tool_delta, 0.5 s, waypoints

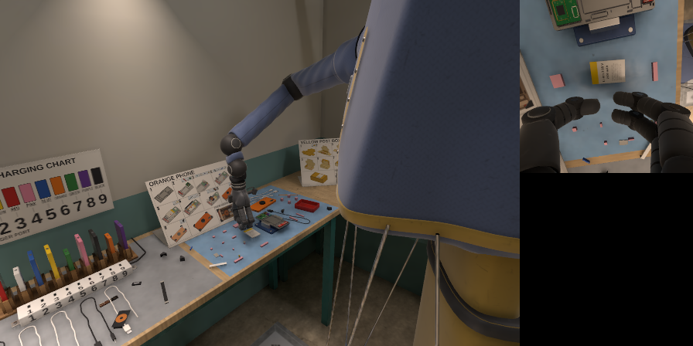R -109 613 1067, 0 100 0, 49 0 -87, 18, tips 0 -21 159, 15 19 160, -15 19 160. Base. Camera 676, -2 33 94, 100 5 0

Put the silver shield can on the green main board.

R418532497500500590499t500500500i500500500m500500501 B500500500
